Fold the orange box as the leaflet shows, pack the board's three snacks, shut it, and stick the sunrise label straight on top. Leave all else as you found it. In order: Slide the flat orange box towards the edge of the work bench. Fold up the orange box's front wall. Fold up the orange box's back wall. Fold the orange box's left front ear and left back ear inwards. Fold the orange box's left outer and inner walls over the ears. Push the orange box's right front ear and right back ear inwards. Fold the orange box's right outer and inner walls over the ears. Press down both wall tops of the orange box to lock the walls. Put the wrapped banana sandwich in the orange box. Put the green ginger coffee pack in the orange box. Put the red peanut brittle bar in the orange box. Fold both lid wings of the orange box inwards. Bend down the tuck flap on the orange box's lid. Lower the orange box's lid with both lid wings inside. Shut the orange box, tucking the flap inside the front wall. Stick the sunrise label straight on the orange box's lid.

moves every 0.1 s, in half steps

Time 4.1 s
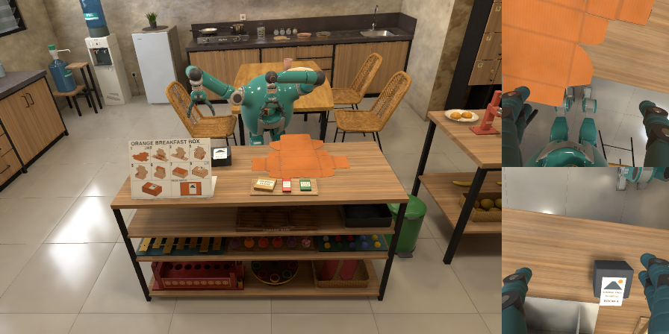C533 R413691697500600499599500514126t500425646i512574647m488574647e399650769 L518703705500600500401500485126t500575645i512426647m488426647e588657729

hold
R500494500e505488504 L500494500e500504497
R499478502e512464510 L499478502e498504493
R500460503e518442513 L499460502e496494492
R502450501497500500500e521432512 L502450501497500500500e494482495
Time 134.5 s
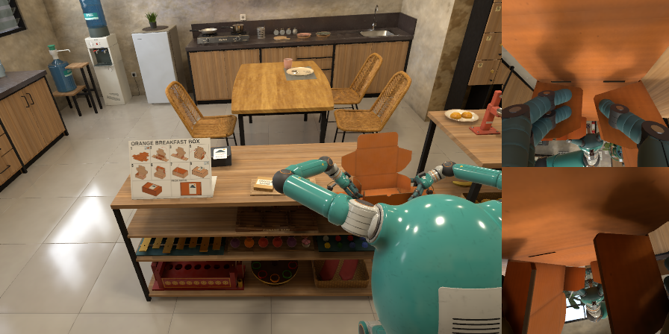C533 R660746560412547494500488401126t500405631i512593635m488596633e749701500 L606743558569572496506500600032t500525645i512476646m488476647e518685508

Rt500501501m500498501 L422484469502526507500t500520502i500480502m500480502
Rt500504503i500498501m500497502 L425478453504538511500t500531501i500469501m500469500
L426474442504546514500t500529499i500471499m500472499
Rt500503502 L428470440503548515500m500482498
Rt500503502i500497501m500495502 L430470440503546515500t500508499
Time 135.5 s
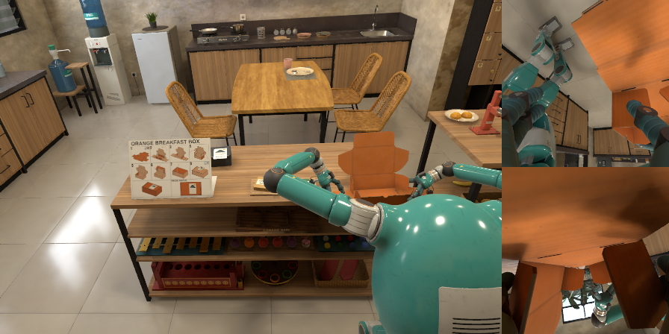C533 R660746560412547494500488401126t500411636i512587638m488591635e749700500 L581735540549582470552500586100t500559645i512442646m488443646e509676497

hold
Rt500502502
hold
hold
Rt500501501 L529476524507484516500t500491500i500508500m500508500
Rt500501500i500501500 L557454547513466531500t500487500i500512500m500512500
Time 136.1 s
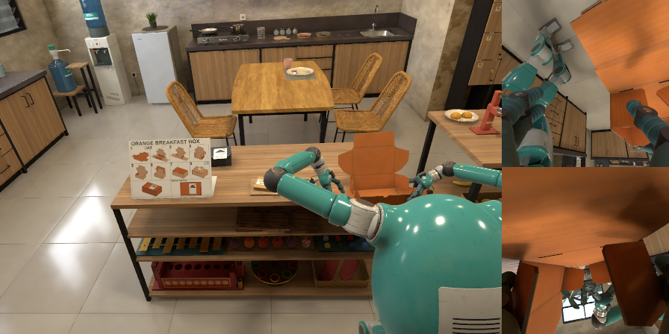C533 R660746560412547494500488401126t500411637i512585639m488590636e749700500 L583733542547584474548501588098t500558646i512443646m488443646e511675499

L570446553515462536500i500512500m500512500
Rt500500499 L573456550512462536500t500493500i500512500m500512500
Ri500501500m500498501 L582472545511464537500t500496500i500512500m500512500e585462570
L589488540508466538500t500497500i500512500m500512500
L591500534506470536500t500494500i500512500m500512500
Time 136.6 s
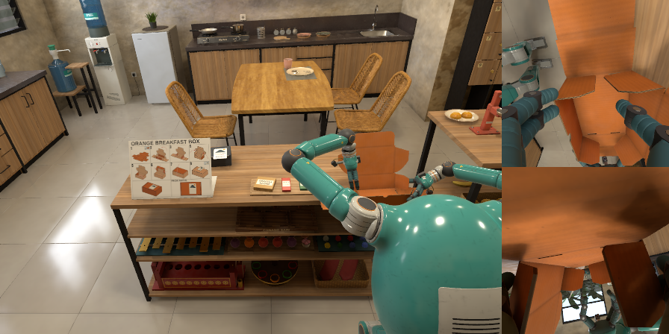C533 R660746560412547494501488401126t500411636i512587639m488590636e749701500 L601724554523597494518502598069t500546646i512460646m488460646e531665516

Rt500500501m500499501 L586512527504474532500t500492500i500512500m500512500
L567526519504480524500t500489500i500505500m500505500
L545538514503486515500t500488500i500505500m500505500
L522550508t500492500i500501500m500501500
L509558502500498503500t500497499i500505499m500505499
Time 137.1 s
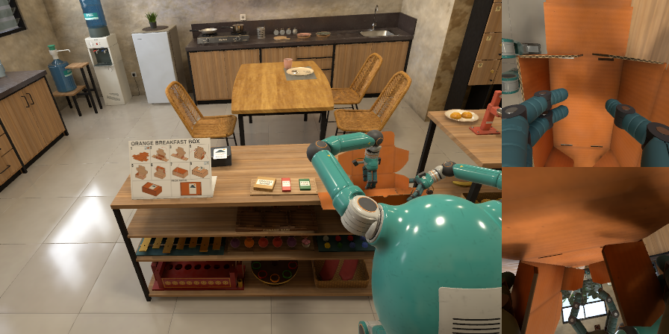C533 R660746560412547494501488401126t500410636i512587639m488590636e749701500 L619732561500600499498501600043t500532646i512472647m488472647e554666526

L503560500t500497500i500502500m500502500
L504558498t500496499i500503499m500503499
L503550500501500498500t500490498i500506499m500506499
L500542500t500499500i500501500m500501500
L500538500t500495499i500504499m500504499
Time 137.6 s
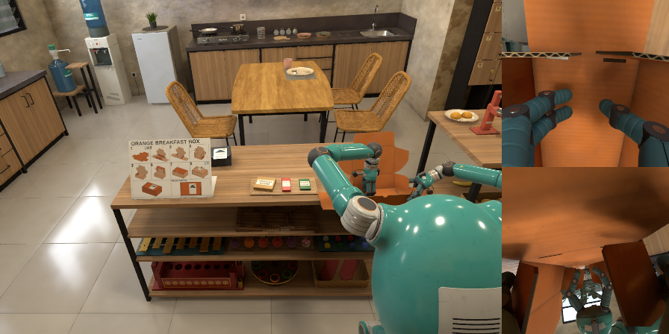C533 R660746560412547494501488401126t500410636i512587639m488590636e749701500 L620746561500600500498500600030t500525644i512477646m488477646e555674528

L500534500t500503501i500497501m500496501
L500520500
R497500500
R493496502499498502500m500499500 Lt500504502i500496502
R489492501499498504500 Lm500495502
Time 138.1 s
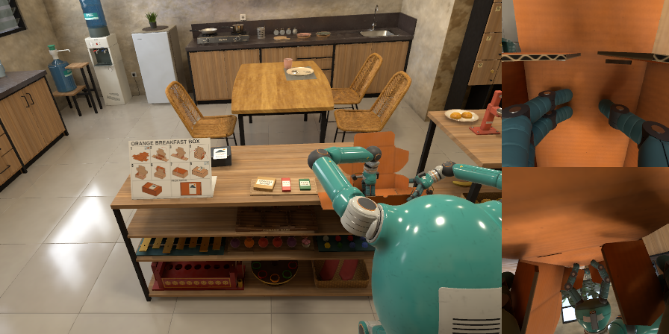C533 R660746560412547494501488401126t500410636i512587639m488590637e749701500 L620750561500600500498500600030t500525644i512477645m488477645e555676528

R487490500498498506500 Lt500505502i500495502m500494502
R490492500t500502501i500499500m500499500 Li500495502m500494502
R490492500496500502500t500508505i500494503m500496503 Lt500506502i500494502m500494502
R491492498496500502500t500513507i500490505m500491505 Lt500506502m500494502
R493494499t500517509i500488506m500488507 Lt500506502i500493502m500493502
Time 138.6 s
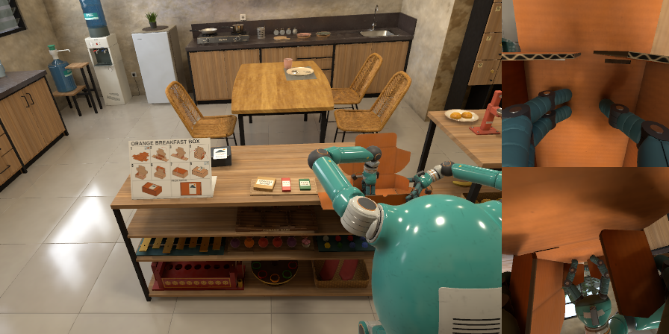C533 R658744560410544493501485401126t500412637i512583641m488589637e748701501 L620749561500600500498500600032t500525645i512476646m488476646e555676528

Lt500506502
Rt500511505i500491504m500491505 Lt500506501
Ri500490504m500491504 Lt500506501i500493501m500493501
Rm500491504
Rt500509504i500490504 Li500493501
hold
Rm500493504
L498506499
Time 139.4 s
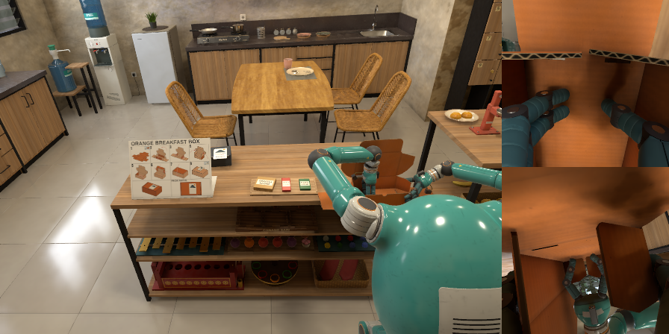C533 R658744560410544492502485401126t500419641i512578644m488582640e748701501 L620749561500600501498499600038t500528646i512473647m488473647e555676528

R494502501 L497472497
R494504501 L497432497i500496501m500497501e492460494
L496406499500502500500t500495498i500503499m500503499e492446491
Rt500510505i500488505m500491505 L489410494500506497500t500492498i500506499m500506499e482452487
L463430488497514485500t500501500i500499500m500498500
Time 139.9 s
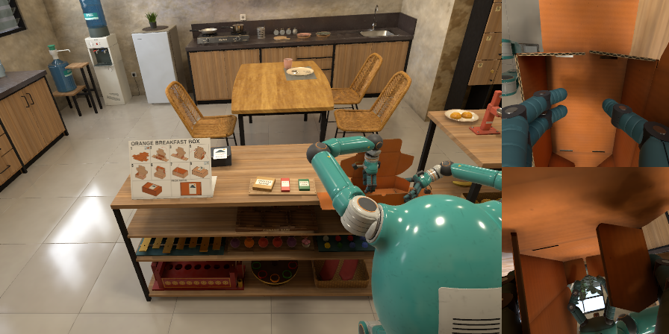C533 R657744560410543492502486401126t500419641i512577644m488583641e747702501 L619732560501600500500500600039t500528645i512471647m488471647e553666526

L434450479495522475500t500519502i500482501m500482501
L409468472492530465500t500531501i500471500m500471500
L399482468492538460500t500527499i500474499m500474499
L395500467491538461500
L400518467489538463500
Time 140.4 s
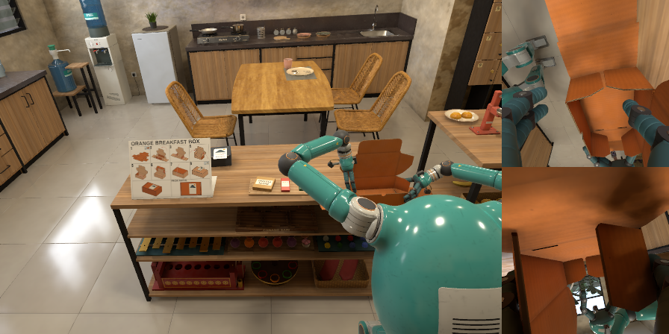C533 R657744560410543492502485401126t500418641i512577644m488583641e748702501 L596724552531595490529501596095t500556646i512445647m488444647e522669510

L406536466488538467500
L412548466491536470500e449520445
L424554466507530472500t500501500e452512439
Rt500510504i500487504m500492503 L437558469526522475500
L453562469548514477500
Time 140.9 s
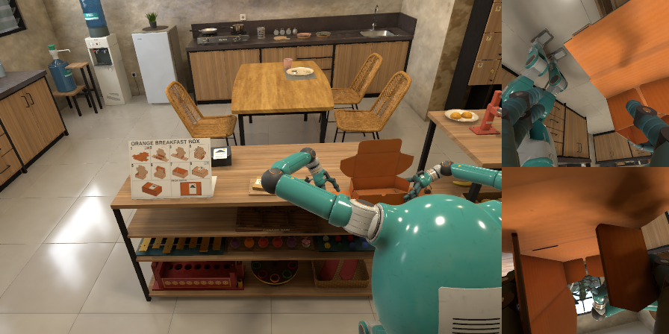C533 R657744560410543492502485401126t500418641i512577644m488583641e747702501 L574737542551584480555486583100t500559645i512442647m488442647e506674492

L465558473563506477500
Rt500508504i500489504m500495503 L475550477562502479500
Rt500506503i500491504m500497502 L481542482554500482500
Rt500505502i500492503m500498501 L484538484548500483500
Rt500504502i500494503m500498501 L485532487540500486500
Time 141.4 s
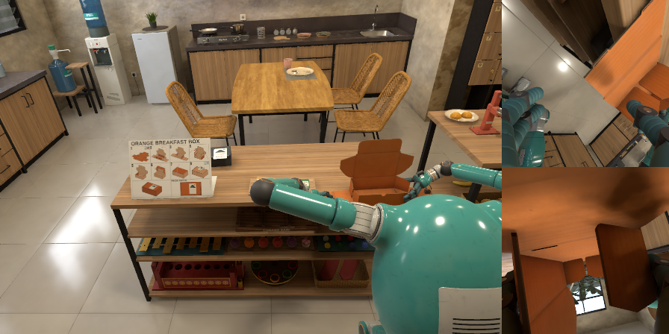C533 R657744560410543492502485401126t500417641i512577644m488583641e747702501 L568749537564574518551441563100t500559645i512442647m488442647e497669470

Rt500507503i500491503m500495502 L486526491532500490500
Rt500510504i500488504m500493503 L491522495528500492500
L492520494525500492500
Rt500511505i500487505m500493504 L491520492525500492500
Rt500512506i500485506m500492505 L491522492525500492500
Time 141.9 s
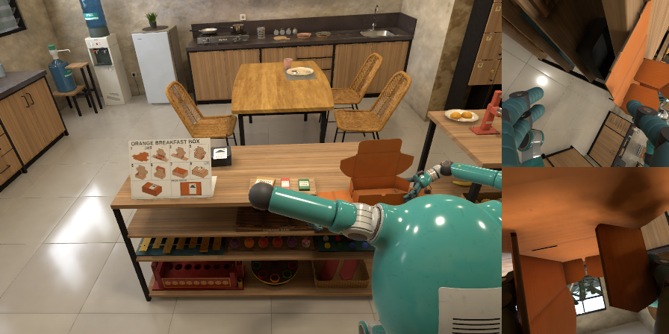C533 R657744560410544492502485401126t500418641i512576644m488582641e747702501 L564756535571559538544420542100t500559645i512442647m488442647e496670466

Rt500513506m500492504 L491524492529500490500e490534484
L488526493535500490500
L482530490537498489500
Rt500511505i500485505m500493503 L482530490535498490500
Rt500510505m500494503 L490536497535500490500
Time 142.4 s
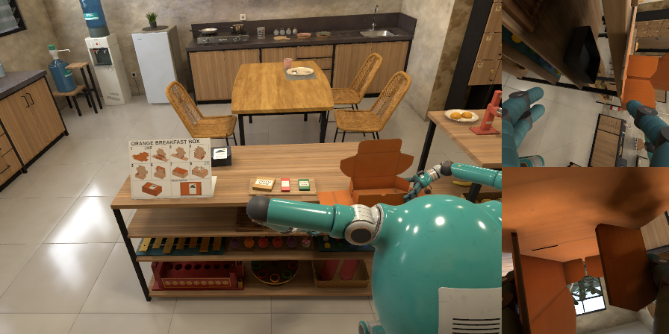C533 R657744560410544492502485401126t500418641i512577645m488582642e747702501 L561763533576539552536408517100t500559645i512442647m488442647e494682462

Ri500486505 L495550506532500490500e497604472
L502552520524500494500e505608475
Rt500509504 L509542536e512588492
Ri500487504m500495502 L512522551503500500500e513560506
Rt500508504i500488504 L511498559e511536515
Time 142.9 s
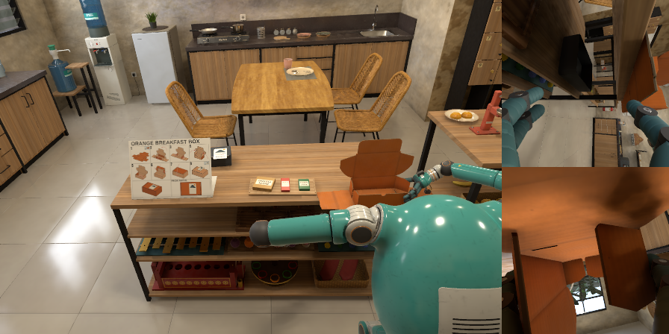C533 R657744560410544492502485401126t500417641i512576645m488582641e748702501 L562773540578525558531405500100t500559645i512442647m488442647e495706458

L507476548t500499500i500501500m500501500e504506514
Rt500511505i500485505m500493503 L504456524497502503500
Rt500513506i500484505m500493504 L503444505499504504500t500498500
L504440501498506506500t500493501i500505501m500505501
L510440503495512506500t500488501i500509501m500509501
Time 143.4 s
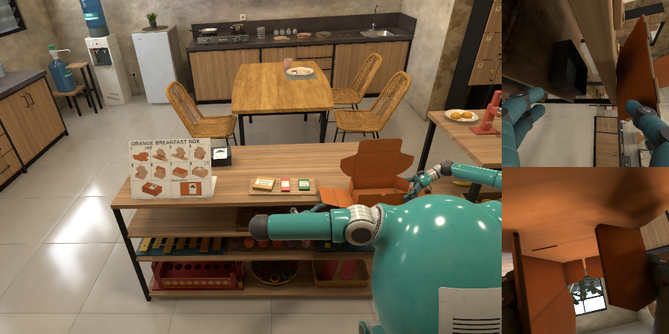C533 R657744560410544492502485401126t500417641i512576645m488582642e748702501 L564762546578528555534406500096t500556646i512443647m488443647e494698461

L519442505493520505500t500484500i500513501m500513501
Rt500512505i500485505m500493503 L525446508491524505500t500490500i500509500m500509500
Rt500511505i500486505m500494503 L529448511490524509500t500491499i500509500m500509500
Rt500510505 L531450516489522514500i500506499m500506499
Rt500511505 L532450518490522515500t500491498i500509499m500509499
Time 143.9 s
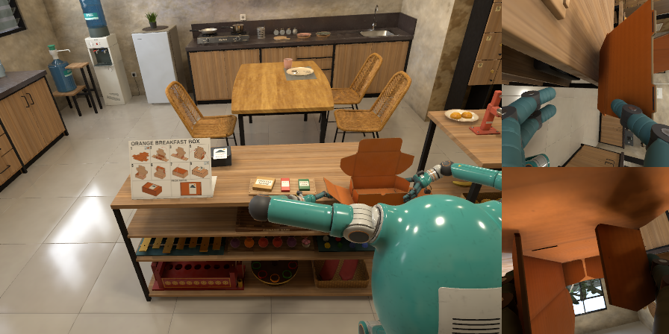C533 R657744560410543492502485401126t500417641i512576645m488582642e748702501 L571747548585539536541409501064t500539646i512458647m488457647e496683470

L526462516491518514500t500510499i500495499m500496499
L514482509t500515500
Rt500510505i500487504m500496502 Lt500518500
L500500500500500500500t500513500m500496500
Lt500509499i500499500
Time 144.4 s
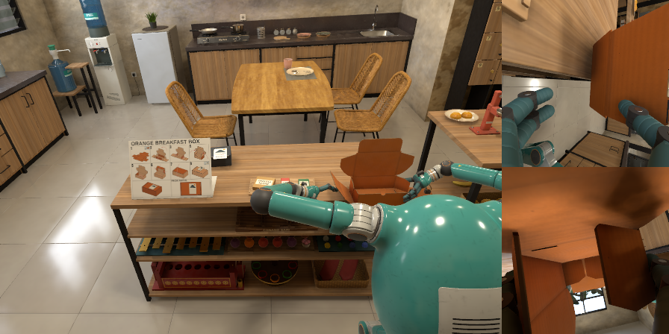C533 R657744560410544492502485401126t500417641i512576645m488582642e748702501 L574742550585545528547412501078t500549645i512454646m488454646e497681474

Rt500510504i500488504 Lt500506500
Rt500509504i500490504m500497502 L500500500t500503500
Lt500501500
Rt500511505i500488504m500495502 Lt500499500i500501500m500501500
Ri500487504 L504492511501500506500t500496500i500502500
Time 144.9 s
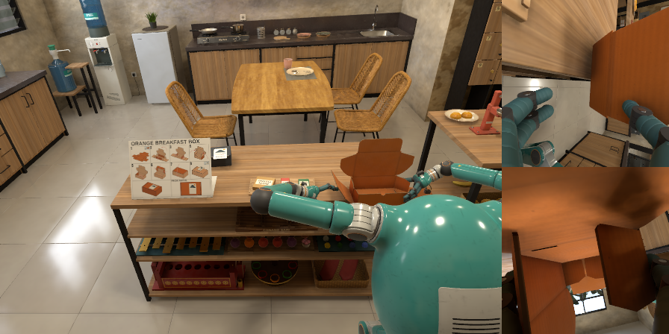C533 R657744560410543492502485401126t500417641i512576645m488583641e747702501 L574742550585545528547412501083t500554645i512453646m488453646e497681474

L508482528501500511500t500491500i500505500m500505500
L514474540500500516500t500487500i500508500m500508500
Rt500513506i500485505m500494503 L514472543502500517500t500484500i500512500m500512500
Rt500514506 L512474541503500515500
Ri500484505 L512478539503498515500t500486498i500514498m500514498
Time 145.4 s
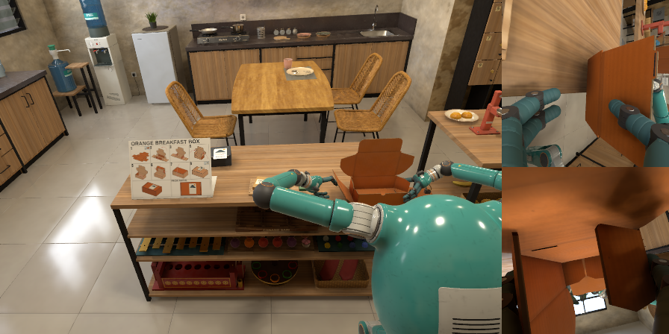C533 R657744560410544492502485401126t500417641i512576645m488582642e748702501 L577736560578555529558418499054t500535645i512464646m488464646e499679480

L515480538501496514500t500502500i500500501m500501500
Rt500513506i500485505 L516480537503496513500t500506501i500497501m500497501
Rt500506503i500493503m500497501 L510486526502498510500t500510502m500494501
Rt500499500i500501500m500501500 L504492511t500508501
Rt500498499i500502499m500502499
